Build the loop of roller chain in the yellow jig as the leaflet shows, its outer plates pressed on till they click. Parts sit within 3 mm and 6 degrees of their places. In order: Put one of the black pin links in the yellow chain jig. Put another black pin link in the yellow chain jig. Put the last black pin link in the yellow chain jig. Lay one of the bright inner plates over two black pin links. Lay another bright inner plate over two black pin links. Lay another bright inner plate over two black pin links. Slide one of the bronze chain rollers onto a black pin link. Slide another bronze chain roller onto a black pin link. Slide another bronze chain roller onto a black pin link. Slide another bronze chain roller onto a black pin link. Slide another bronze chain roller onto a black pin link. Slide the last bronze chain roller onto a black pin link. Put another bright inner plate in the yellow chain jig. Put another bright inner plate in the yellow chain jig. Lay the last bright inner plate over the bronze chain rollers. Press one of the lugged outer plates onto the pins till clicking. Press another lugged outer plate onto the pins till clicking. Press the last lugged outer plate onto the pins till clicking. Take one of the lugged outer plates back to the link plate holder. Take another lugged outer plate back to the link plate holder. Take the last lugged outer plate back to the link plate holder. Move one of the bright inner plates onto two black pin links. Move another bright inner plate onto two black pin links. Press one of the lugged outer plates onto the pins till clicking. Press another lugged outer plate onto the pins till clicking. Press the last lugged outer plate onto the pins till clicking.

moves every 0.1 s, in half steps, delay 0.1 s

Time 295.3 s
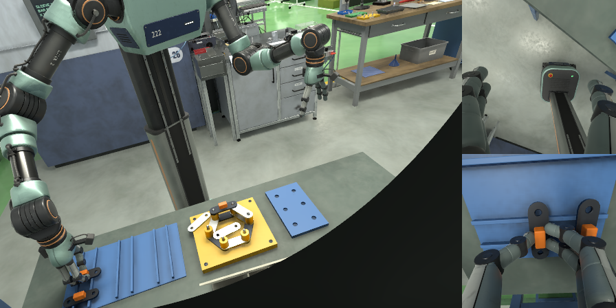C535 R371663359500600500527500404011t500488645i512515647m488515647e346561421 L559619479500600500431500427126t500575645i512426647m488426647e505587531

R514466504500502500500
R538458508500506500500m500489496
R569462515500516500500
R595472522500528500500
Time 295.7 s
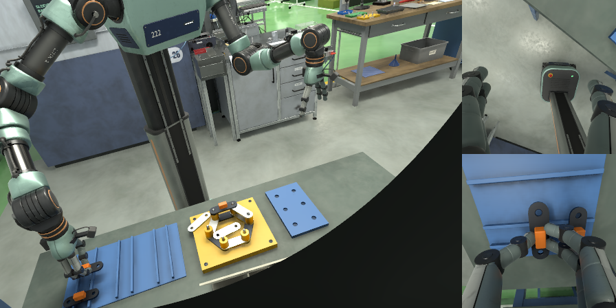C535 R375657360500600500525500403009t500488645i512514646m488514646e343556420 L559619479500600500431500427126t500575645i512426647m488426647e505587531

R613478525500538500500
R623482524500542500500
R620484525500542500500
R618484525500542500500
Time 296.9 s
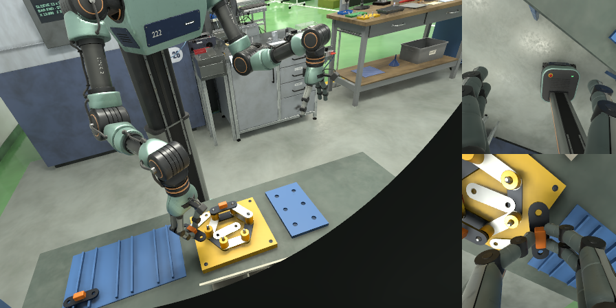C535 R451646374500600500441500420009t500488645i512514646m488514646e395587432 L559619480500600500431500427126t500575645i512426647m488426647e505587531

R559496513498516499500
R535502509498506499500
R518504505
R507502504
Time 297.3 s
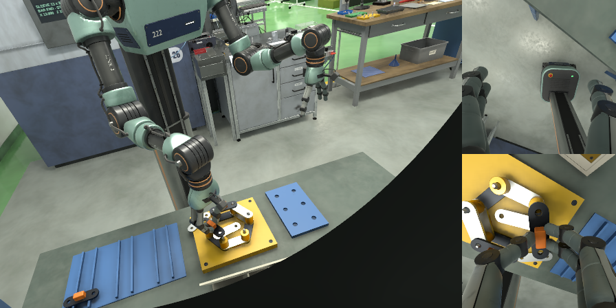C535 R465646376500600500430500428009t500488645i512514646m488514646e408587434 L559619480500600500431500427126t500575645i512426647m488426647e505587531

R499498502500500500500
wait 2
R499498502
hold
R497498501
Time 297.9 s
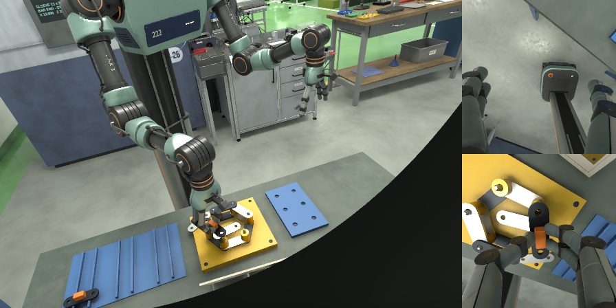C535 R465646376500600500430500428009t500488645i512514646m488514646e409587434 L559619480500600500431500427126t500575645i512426647m488426647e505587531

hold
R497498501
hold
hold
R499506502
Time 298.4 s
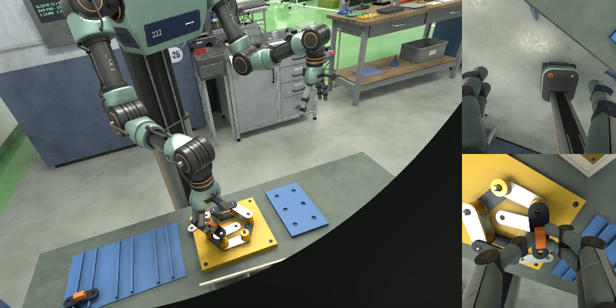C535 R465647376500600500430500428009t500488645i512514646m488514646e409587434 L559619480500600500431500427126t500575645i512426647m488426647e505587531

R502512501500498500500
R502514501
R501514503
R498514503
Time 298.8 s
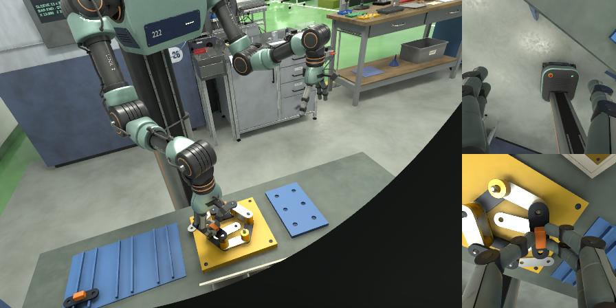C535 R465650376500600500431500428009t500488645i512514646m488514646e410587434 L559619480500600500431500427126t500575645i512426647m488426647e505587531

R499510502
R499510502
R499510502
R499508502
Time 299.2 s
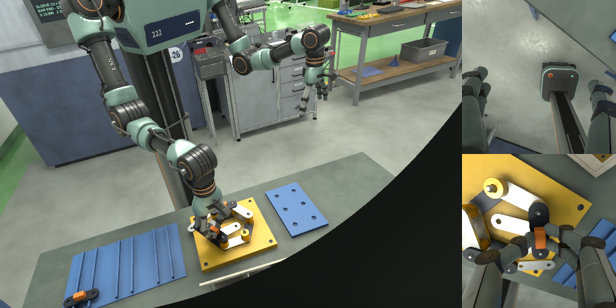C535 R465652376500600500431500428009t500488645i512514646m488514646e410587434 L559619480500600500431500427126t500575645i512426647m488426647e505587531

R499506502
R499500502
R499494502
R499492502
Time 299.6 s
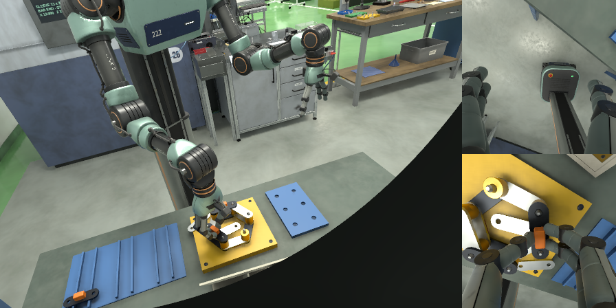C535 R465652376500600500431499428010t500488645i512514646m488514646e411587434 L559619480500600500431500427126t500575645i512426647m488426647e505587531

hold
hold
hold
Rt500510496i500492497m500492497
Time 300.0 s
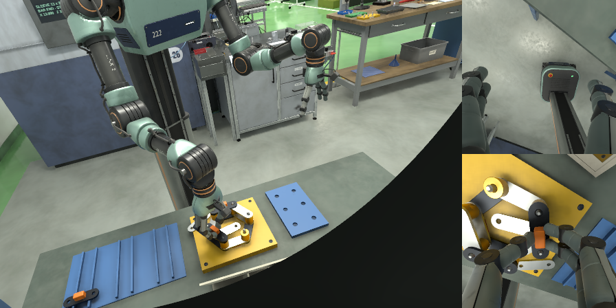C535 R465652376500600500431500428010t500488645i512514646m488514646e410587434 L559619479500600500431500427126t500575645i512426647m488426647e505587531

R499488502t500503499i500497499m500497499
R499474502t500499500i500501500m500501500
R493462500500498500500t500498500i500502500m500502500
R462466489500492500500t500497500i500503500m500503500
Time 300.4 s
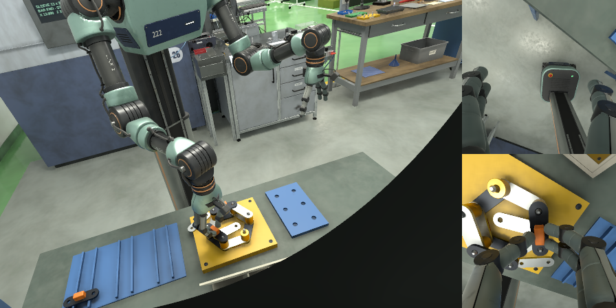C535 R465648376500600500431500428011t500487645i512514646m488514646e410587434 L559619479500600500431500427126t500575645i512426647m488426647e505587532

R427480476500484500500t500490500i500508500m500508500
R402494466500474500500
R390506460502464501500t500493500i500505501m500505501
R388510459503460499500m500503501
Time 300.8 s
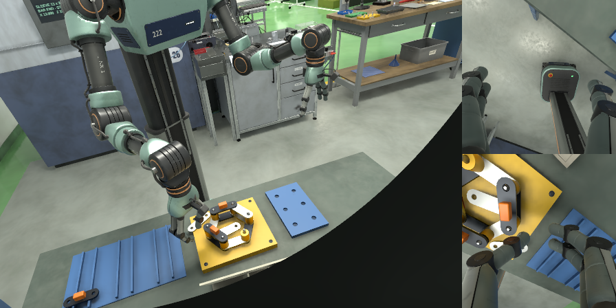C535 R452645371500600499440499420024t500479645i512520646m488520646e397586430 L560619480500600500431500427126t500575645i512426647m488426647e505587532

R390510460501460498500
R387512461500460500500i500501500
R390510463500462500500
R387510461500460500500
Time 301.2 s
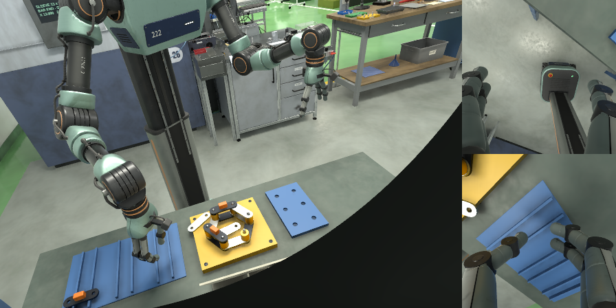C535 R424648361500600500471500404030t500476645i512523647m488523647e377580423 L559619480500600500431500427126t500575645i512426647m488426647e505587531

R387510461500458500500
R388510462500460500500
R388510462498460499500
R395508464498462499500
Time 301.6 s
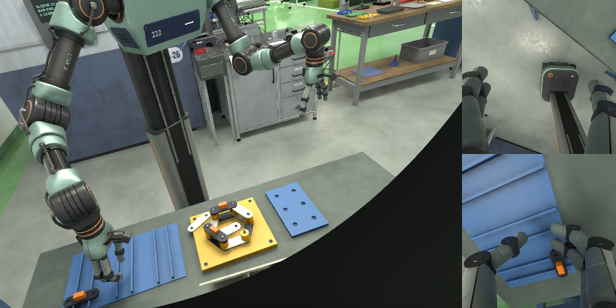C535 R403651353500600501497501400030t500476645i512523647m488523647e362570418 L559619479500600500431500427126t500575645i512426647m488426647e505587531

R402508466499464502500
R418508475499472502500
R437508480500480500500
R458512487500490500500
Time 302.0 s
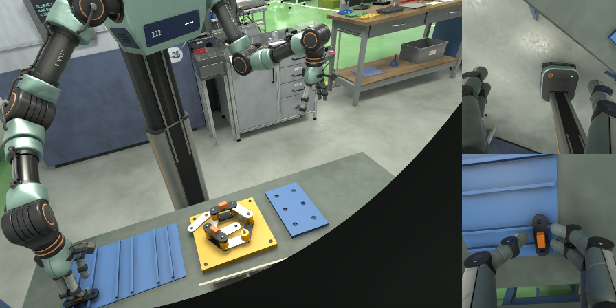C535 R380653345500600501525500403030t500476645i512523647m488523647e356563414 L559619479500600500431500427126t500575645i512426647m488426647e505587531

R476512493
R488506499
hold
hold
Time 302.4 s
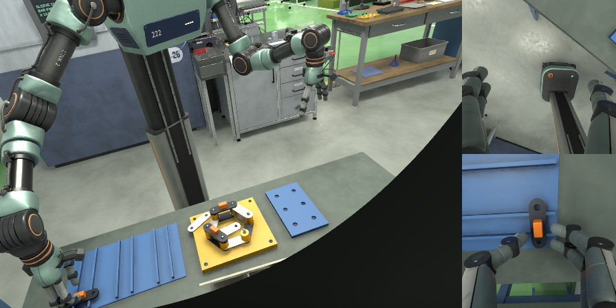C535 R375656343500600501527501404030t500476645i512523647m488523647e358563413 L559619479500600500431500427126t500575645i512426647m488426647e505587531

hold
R501498503
R501500503
R499514504
R499526504
R499528504
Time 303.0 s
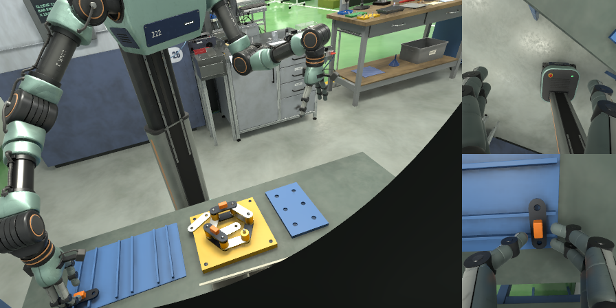C535 R375657343500600501527501404030t500476645i512523647m488523647e359564413 L559619479500600500431500427126t500575645i512426647m488426647e505587531

R501524503497500501500
R501512503
hold
hold
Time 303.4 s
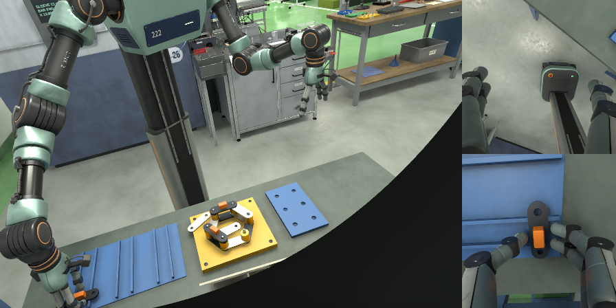C535 R375663343500600500527500404030t500476645i512523647m488523647e363567413 L559619479500600500431500427126t500575645i512426647m488426647e505587531

hold
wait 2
R502496504
hold
hold
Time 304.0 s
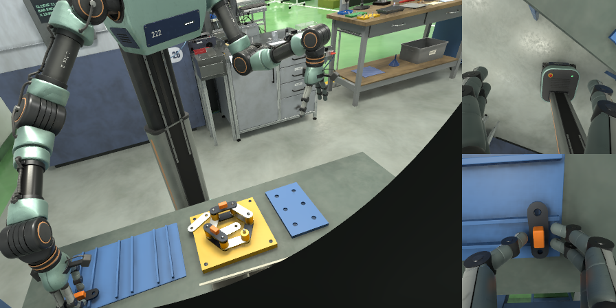C535 R375663343500600500527500404030t500476645i512523647m488523647e363567413 L559619479500600500431500427126t500575645i512426647m488426647e505587531

hold
Rt500505500i500495500m500495500
hold
Rt500505500i500495500m500494500
Rt500505500i500495500m500494500
Rt500505500i500495500m500494500
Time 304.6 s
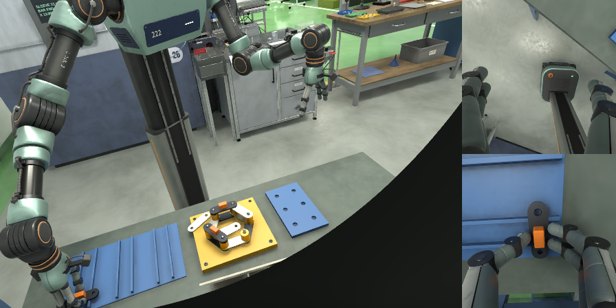C535 R375663343500600500527500404021t500481645i512519647m488518647e363567413 L559619479500600500431500427126t500575645i512426647m488426647e505587531

Rt500505500i500495500m500494500
Rt500505500i500495500m500494500
Rt500499500i500495500m500499499
Rt500503499i500498499m500496498
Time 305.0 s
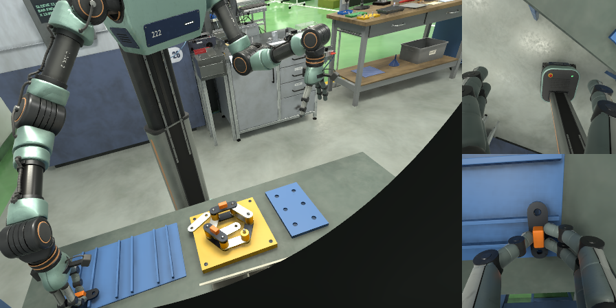C535 R375662343500600500527500404012t500485646i512514647m488514648e363567413 L559619479500600500431500427126t500575645i512426647m488426647e505587531

Rt500509496i500494497m500492496
Rt500515493i500490495m500488495
Rt500516493i500488495m500488495
R499490504
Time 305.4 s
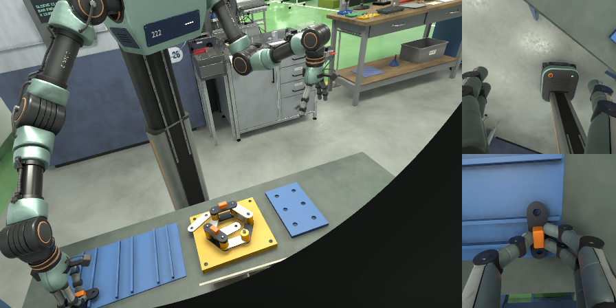C535 R375663343500600500527500404010t500486645i512513646m488512646e363567413 L559619479500600500431500427126t500575645i512426647m488426647e505587531

R501476503t500514494
R507458504
R519440508m500488495
R547444519500492500500
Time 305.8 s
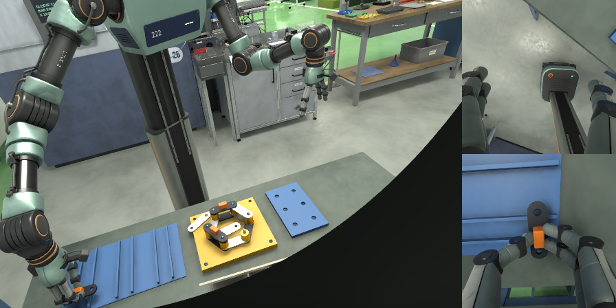C535 R376657344500600500527500404009t500487645i512513646m488512646e359565414 L559619479500600500431500427126t500575645i512426647m488426647e505587531

R585462535500480500500
R608478543501470498500
R617484544501466498500
R615488543502468501500
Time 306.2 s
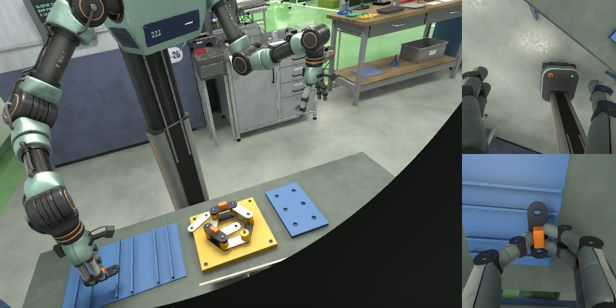C535 R395649351500600500543500410009t500487645i512513646m488512646e356565416 L559619480500600500431500427126t500575645i512426647m488426647e505587531

R620488544500468500500
R615486543500466500500
R616486546500466500500
R614486545500468500500
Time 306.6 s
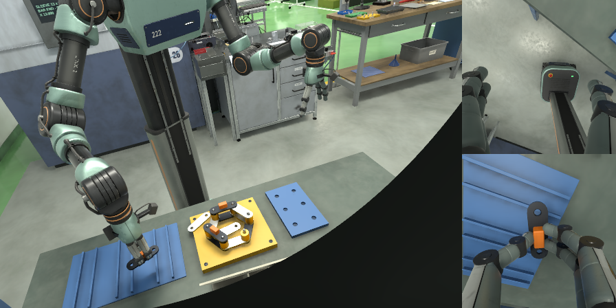C535 R421647359500600500565500424009t500487645i512513646m488512646e369576421 L559619479500600500431500427126t500575645i512426647m488426647e505587531

R619486545501466498500
R617488544500466500500
R615488543500468500500
R615486543500468500500
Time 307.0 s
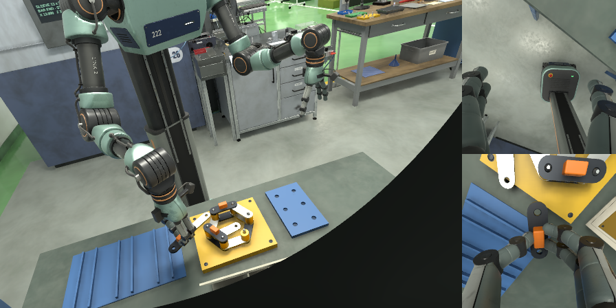C535 R447645369500600500582500442009t500487645i512513646m488512646e390585427 L559619480500600500431500427126t500575645i512426647m488426647e505587531

R615486543500466500500
R613488544500468500500
R607490542498470499500
R594496536498474499500
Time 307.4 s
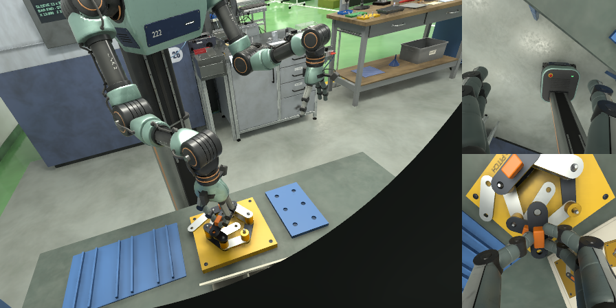C535 R469643377500600500592501461009t500487645i512513646m488512646e413586433 L559619480500600500431500427126t500575645i512426647m488426647e505587531

R574504530500480500500
R552512520501488498500
R526516512
R508514506
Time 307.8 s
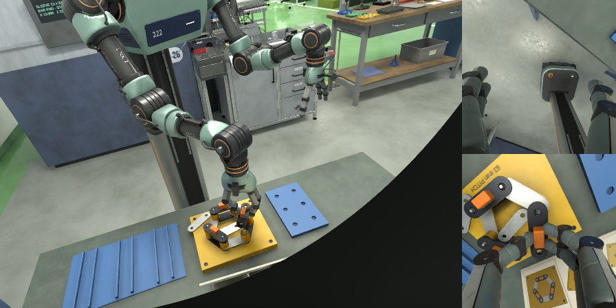C535 R488645383500600500597500477009t500487645i512513646m488512646e428582437 L560619480500600500431500427126t500575645i512426647m488426647e505587531

hold
hold
hold
hold
hold
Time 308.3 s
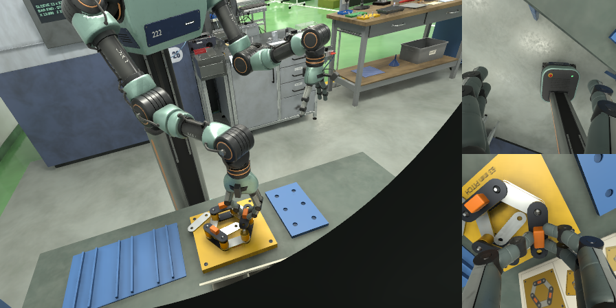C535 R488646383500600500597500476009t500487645i512513646m488512646e429582437 L559619480500600500431500427126t500575645i512426647m488426647e505587532

hold
R496498499
hold
R497498501
hold
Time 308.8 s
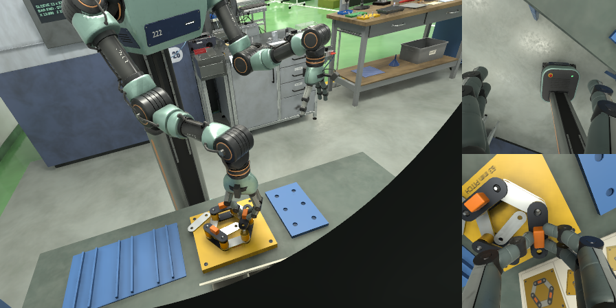C535 R488646383500600500597500476009t500487645i512513646m488512646e428582437 L559619480500600500431500427126t500575645i512426647m488426647e505587532

hold
R500504500
R500512500499498502500
R499514502
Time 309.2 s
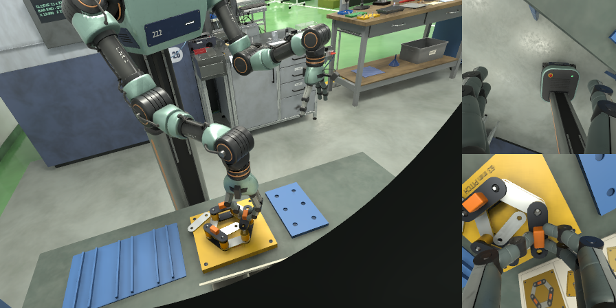C535 R488648383500600500597500476009t500487645i512513646m488512646e429582436 L559619480500600500431500427126t500575645i512426647m488426647e505587532

R499514502
R497512501
R497512501
R499510502
